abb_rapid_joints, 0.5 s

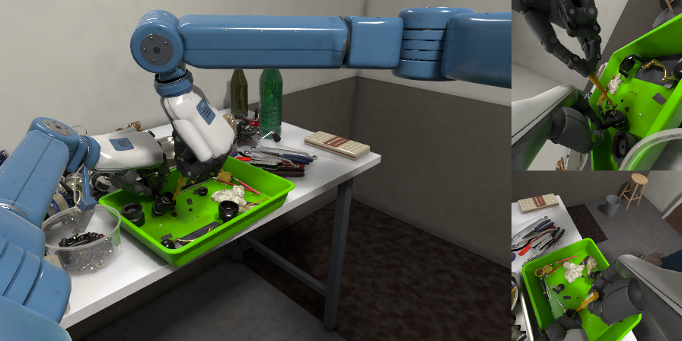R joints 84 29 -85 84 74 -104 -157, 833 -193 137, 52 7 -85, -69 -56 -46, 0, tips 21 52 177, 33 80 178, 8 65 173, -14 61 80, -31 59 72. L joints 66 -1 -54 33 103 -54 -100, 959 -166 51, 39 -37 -84, 19 93 -32, 0, tips 24 -53 176, 25 -80 177, 9 -64 89, -14 -61 79, -31 -59 73. Torso joints 292. Camera 205 203 492, 66 -61 -44, -68 -73 0
T_ROB_R: MoveAbsJ [83.6,29.2,-84.8,83.7,74.2,-104.4,-157.5], vmax, fine, tool0;
T_ROB_R: g_MoveTo 0.0;
T_ROB_R: Set_thumb [20.8,52.5,176.5];
T_ROB_R: Set_index [32.9,80.1,178.2];
T_ROB_R: Set_middle [8.3,64.8,172.9];
T_ROB_R: Set_ring [-14.2,60.8,79.7];
T_ROB_R: Set_little [-31.1,59.3,72.3];
T_ROB_L: MoveAbsJ [66.3,-1.3,-53.7,33.1,103.1,-54.0,-100.2], vmax, fine, tool0;
T_ROB_L: g_MoveTo 0.0;
T_ROB_L: Set_thumb [24.1,-53.2,176.3];
T_ROB_L: Set_index [25.0,-79.7,177.3];
T_ROB_L: Set_middle [9.4,-64.5,89.4];
T_ROB_L: Set_ring [-14.3,-60.8,79.4];
T_ROB_L: Set_little [-31.2,-59.4,72.6];
Set_torso [292.1];

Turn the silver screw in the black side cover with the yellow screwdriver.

T_ROB_R: MoveAbsJ [84.8,29.7,-86.2,84.3,75.6,-103.7,-157.1], vmax, fine, tool0;
T_ROB_R: Set_thumb [26.1,73.9,169.4];
T_ROB_R: Set_index [29.2,59.8,170.0];
T_ROB_R: Set_middle [8.2,63.5,172.3];
T_ROB_R: Set_ring [-14.9,60.4,79.9];
T_ROB_R: Set_little [-30.5,59.3,72.3];
T_ROB_L: MoveAbsJ [66.1,-1.4,-53.9,32.8,103.0,-54.0,-100.3], vmax, fine, tool0;
T_ROB_L: Set_thumb [28.2,-76.5,168.0];
T_ROB_L: Set_index [27.7,-54.3,166.4];
T_ROB_L: Set_ring [-14.8,-60.7,79.2];
T_ROB_L: Set_little [-30.6,-59.3,72.8];
